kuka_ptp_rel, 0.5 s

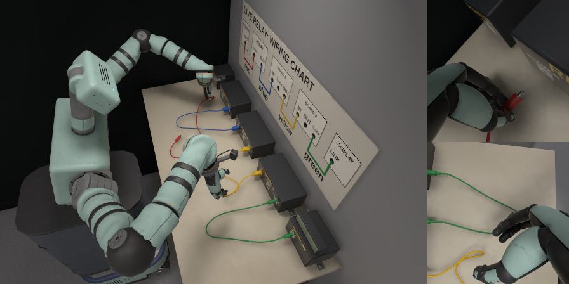R joints 150 92 -114 122 -106 99 -26, 500 -271 194, 58 38 -72, -37 -66 -65, 46, tips 13 10 104, 17 69 105, 4 69 105. L joints 123 66 -116 89 -115 91 -74, 616 309 40, 8 -25 -97, -6 -97 25, 6, tips 13 -28 104, 17 -49 105, 3 -45 105. Torso joints 121. Base. Camera 335 -695 926, 18 62 -76, 96 -29 -1

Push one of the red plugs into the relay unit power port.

R: GRIP(46.8)
L: PTP_REL {A1 -2.14, A2 -3.84, A3 1.19, A4 -8.58, A5 1.40, A6 -2.07, A7 -5.05}
L: GRIP(0.0)
